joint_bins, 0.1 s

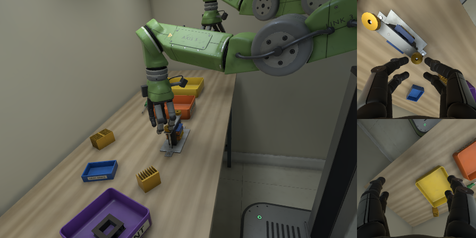R joints 36 -22 96 41 116 153 23, 408 -431 229, 0 0 -100, 55 84 0, 126, tips 18 -74 147, 18 74 147, -18 74 147, -18 -74 147. L joints -15 -27 83 42 37 -119 7, 472 105 103, 5 5 -100, -67 74 0, 32, tips 19 24 147, 18 -24 147, -18 -24 146, -18 24 146. Torso joints 769. Base. Camera 212 621 435, 32 -81 -49, -95 -31 -11

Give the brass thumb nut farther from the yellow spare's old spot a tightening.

128 128 128 128 128 128 128 255 128 128 128 128 128 128 128 128 128 128 128 128 128 128 127 128 127 130 127 14 128 127 127 128 130 127 128 130 127 128 126 127 128 128 128 128
